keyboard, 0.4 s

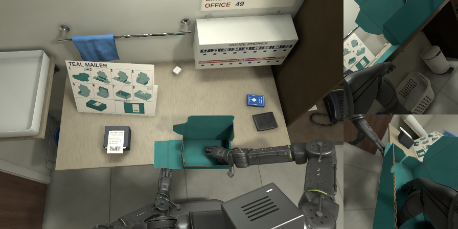R 209 1236 283, 3 100 -1, -85 3 53, 81, tips 13 -11 103, 18 89 104, 3 90 105, -11 90 102, -23 87 86. L -25 1314 177, 3 98 22, -13 22 -97, 81, tips 13 31 89, 18 -110 90, 4 -111 91, -10 -111 88, -26 -106 69. Base. Camera 2052, -1 92 39, 100 1 0

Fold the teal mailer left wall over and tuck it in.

L> w1
